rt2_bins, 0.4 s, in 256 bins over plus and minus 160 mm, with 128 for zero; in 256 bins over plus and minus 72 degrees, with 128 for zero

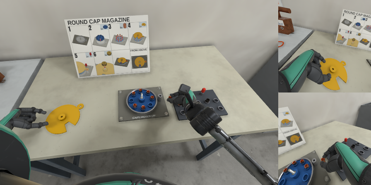R 455 -34 76, 32 62 -71, 89 -46 0, 2, tips 15 35 124, 15 61 125, 7 44 65, -10 41 57, -22 41 52. L 248 457 64, 50 -51 -70, -71 -71 1, 27, tips 15 -18 125, 15 -76 126, 6 -43 74, -10 -40 66, -21 -39 60. Base. Head 13 49. Camera 93 18 533, 61 15 -77, 23 -97 -1

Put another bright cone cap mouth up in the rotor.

0 111 178 128 128 127 131 254 128 128 128 128 128 128 128 129 127 128 129 127 128 129 127 128 128 128 128 128 128 184 128 128 128 128 128 128 128 128 128 128 128 128 128 128 128 128 128 128 128 128
